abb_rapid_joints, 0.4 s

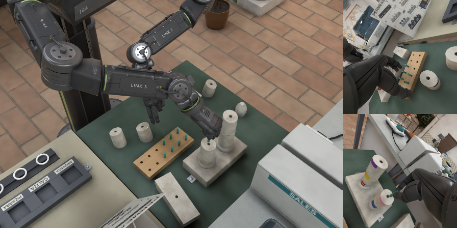R joints 86 25 -105 74 64 -42 46, 659 -78 189, 2 1 -100, 95 32 2, 0, tips 13 31 105, 13 47 106, 5 37 56, -8 35 50, -18 34 45. L joints 71 12 -105 106 21 -71 75, 440 -92 126, 16 6 -99, -82 56 -10, 60, tips 13 -3 105, 20 -76 106, 6 -76 106, -8 -34 56, -18 -33 50. Torso joints 755. Base. Camera 998 -636 1067, -42 48 -77, 76 66 0
T_ROB_R: MoveAbsJ [86.5,24.9,-105.3,73.8,63.7,-42.1,46.1], vmax, fine, tool0;
T_ROB_R: g_MoveTo 0.0;
T_ROB_R: Set_thumb [13.3,31.3,104.6];
T_ROB_R: Set_index [13.4,47.2,106.0];
T_ROB_R: Set_middle [5.5,37.2,56.2];
T_ROB_R: Set_ring [-8.1,34.8,49.9];
T_ROB_R: Set_little [-18.1,33.8,45.1];
T_ROB_L: MoveAbsJ [70.5,11.8,-105.2,106.1,20.9,-70.5,75.5], vmax, fine, tool0;
T_ROB_L: g_MoveTo 60.3;
T_ROB_L: Set_thumb [12.5,-2.9,104.9];
T_ROB_L: Set_index [19.9,-75.9,105.6];
T_ROB_L: Set_middle [5.5,-75.7,105.5];
T_ROB_L: Set_ring [-8.2,-33.8,55.6];
T_ROB_L: Set_little [-17.6,-32.5,49.9];
Set_torso [755.1];
Set_base [0.0,0.0,0.0];

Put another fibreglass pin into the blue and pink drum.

T_ROB_R: MoveAbsJ [85.9,24.6,-105.3,73.3,62.6,-41.5,46.6], vmax, fine, tool0;
T_ROB_R: Set_thumb [15.1,41.7,101.6];
T_ROB_R: Set_index [15.5,36.4,102.1];
T_ROB_R: Set_middle [5.5,37.3,53.1];
T_ROB_R: Set_ring [-8.1,36.0,47.2];
T_ROB_R: Set_little [-18.1,34.8,43.4];
T_ROB_L: MoveAbsJ [64.5,5.1,-109.7,100.6,13.4,-71.9,79.9], vmax, fine, tool0;
T_ROB_L: g_MoveTo 60.2;
T_ROB_L: Set_thumb [12.5,-2.7,104.9];
T_ROB_L: Set_index [19.9,-75.3,105.5];
T_ROB_L: Set_middle [5.5,-75.1,105.5];
T_ROB_L: Set_ring [-8.3,-33.9,55.2];
T_ROB_L: Set_little [-18.2,-32.7,49.1];
